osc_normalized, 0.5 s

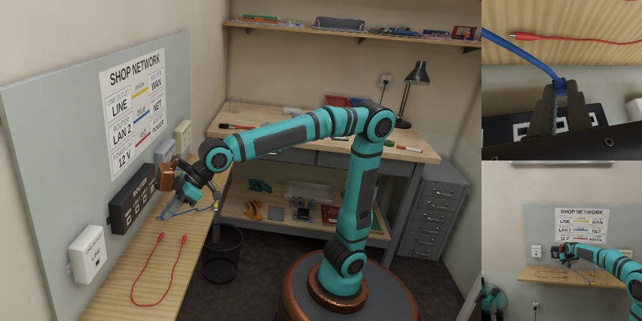R 696 362 117, 54 35 -76, -48 88 6, 13. Camera 411 1151 713, 9 -89 -44, -99 -13 7

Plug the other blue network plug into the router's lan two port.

[0.143, -0.164, 0.137, -0.064, -0.028, -0.587, 1.00]
